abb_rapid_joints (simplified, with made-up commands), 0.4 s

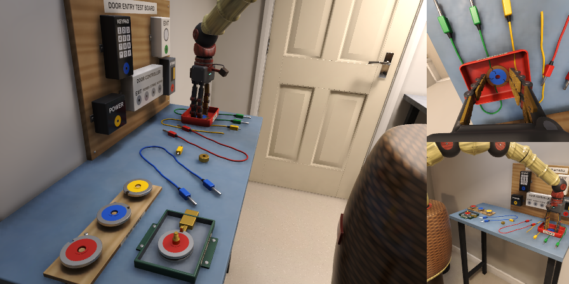R joints 33 63 15 46 0 55 -32, 699 -435 25, 0 1 -100, 3 100 1, 58. Torso joints 324. Camera 286 455 372, 33 -84 -43, -91 -40 7
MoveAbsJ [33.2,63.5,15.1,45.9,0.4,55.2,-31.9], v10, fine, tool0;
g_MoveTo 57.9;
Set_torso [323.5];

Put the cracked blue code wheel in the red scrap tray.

MoveAbsJ [33.2,63.6,15.1,45.8,0.4,55.3,-31.9], v10, fine, tool0;
g_MoveTo 70.1;
